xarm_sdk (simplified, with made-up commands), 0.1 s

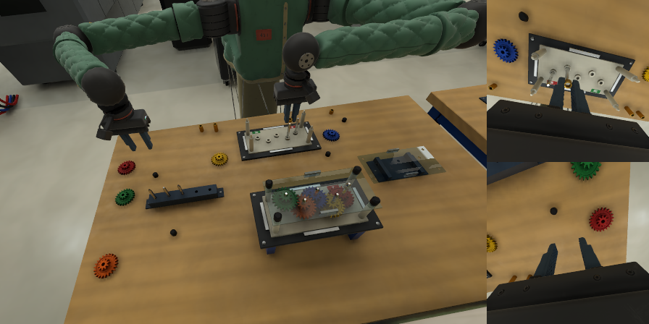R 609 -555 94, 0 0 -100, -9 -100 0, 41. L 618 -76 111, 0 0 -100, -4 -100 0, 13. Camera 1126 -302 587, -61 8 -79, 19 98 -5
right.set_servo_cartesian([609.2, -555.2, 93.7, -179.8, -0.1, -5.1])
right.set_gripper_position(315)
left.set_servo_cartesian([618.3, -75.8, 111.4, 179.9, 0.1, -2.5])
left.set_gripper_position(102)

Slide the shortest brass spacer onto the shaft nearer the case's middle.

right.set_servo_cartesian([610.6, -608.2, 72.7, -180.0, -0.3, -5.5])
left.set_servo_cartesian([618.3, -75.9, 111.3, 179.9, 0.1, -2.5])
left.set_gripper_position(0)
